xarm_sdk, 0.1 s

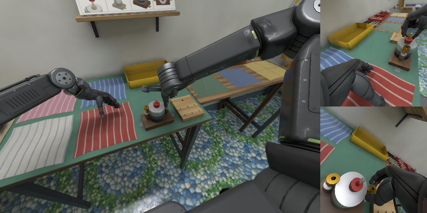R 485 -184 108, -2 0 -100, 92 -40 -2, 25, tips 13 21 105, 20 58 106, 5 58 106, -8 34 54, -19 34 49. L 536 51 84, -52 -23 -83, -72 63 28, 81, tips 13 10 103, 18 -89 104, 3 -90 105, -11 -90 102, -24 -88 86. Base. Head -20 45. Camera 130 -28 467, 66 -24 -71, -34 -94 0
right.set_servo_cartesian([484.7, -183.7, 108.2, -179.0, 0.3, 66.3])
right.set_gripper_position(259)
right.move_thumb(12.5, 20.7, 104.7)
right.move_index(20.4, 57.6, 105.7)
right.move_middle(5.2, 58.0, 105.8)
right.move_ring(-8.5, 34.3, 54.4)
right.move_little(-18.5, 33.5, 48.6)
left.set_servo_cartesian([536.1, 50.7, 84.5, 161.6, -29.5, -122.0])
left.set_gripper_position(850)
left.move_thumb(12.6, 10.4, 103.3)
left.move_index(17.7, -89.1, 104.2)
left.move_middle(3.4, -89.6, 105.2)
left.move_ring(-10.5, -90.1, 102.1)
left.move_little(-23.7, -87.9, 85.7)
base.move(0.0, 0.0, 0.0)
head.move(-20.0, 44.9)

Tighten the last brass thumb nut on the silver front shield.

right.set_servo_cartesian([485.2, -185.9, 108.5, -179.5, -0.1, 94.8])
right.move_thumb(12.4, 20.7, 104.7)
right.move_ring(-8.5, 34.1, 55.4)
right.move_little(-18.5, 33.6, 48.6)
left.set_servo_cartesian([536.2, 50.5, 84.5, 161.5, -29.5, -122.0])
base.move(-0.2, 0.0, 0.0)
